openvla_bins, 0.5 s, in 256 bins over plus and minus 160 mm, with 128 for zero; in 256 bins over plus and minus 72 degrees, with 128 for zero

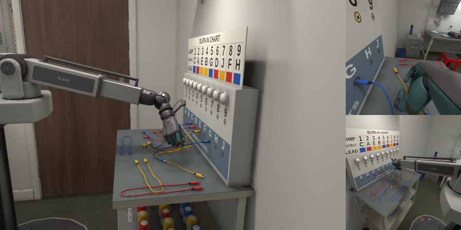R 48 130 1097, 49 85 19, -11 28 -95, 7, tips 18 29 104, 18 67 106, 7 36 86, -8 32 78, -18 32 70. Base. Camera 469, 2 -97 -23

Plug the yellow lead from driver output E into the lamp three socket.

161 180 60 134 163 140 20 128 128 128 128 128 128 128 128 128 128 128 128 128 128 128 128 128 128
